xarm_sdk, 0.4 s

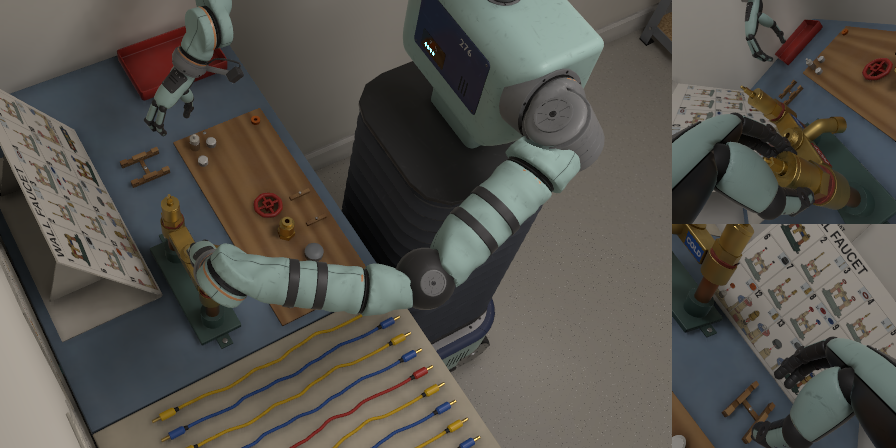R 476 -252 145, 0 1 -100, 98 19 1, 45, tips 12 10 104, 21 68 105, 5 68 105. L 564 83 174, 0 1 -100, -5 100 1, 29, tips 14 -18 104, 21 -60 105, 5 -60 105. Base. Camera 813 694 1458, -32 -40 -86, -86 50 9
right.set_servo_cartesian([476.0, -252.4, 144.8, 179.7, -0.3, 100.7])
right.set_gripper_position(472)
right.move_thumb(12.0, 10.5, 104.0)
right.move_index(20.5, 67.5, 105.2)
right.move_middle(5.0, 68.1, 105.0)
left.set_servo_cartesian([564.2, 83.3, 173.9, 179.4, 0.0, -177.3])
left.set_gripper_position(311)
left.move_thumb(14.5, -18.1, 104.4)
left.move_index(21.3, -60.1, 105.2)
left.move_middle(4.5, -60.2, 105.2)
base.move(0.0, 0.0, 0.0)

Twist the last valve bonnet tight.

right.set_servo_cartesian([474.8, -251.1, 145.8, 179.6, -0.2, 100.7])
right.set_gripper_position(473)
right.move_thumb(12.2, 9.8, 104.3)
right.move_middle(5.0, 68.0, 105.0)
left.set_servo_cartesian([562.1, 85.1, 174.0, 179.8, 0.2, -126.6])
left.set_gripper_position(360)
left.move_thumb(13.2, -16.2, 104.1)
left.move_index(19.9, -64.1, 105.4)
left.move_middle(5.5, -62.2, 105.1)
base.move(-0.1, 0.0, 0.0)
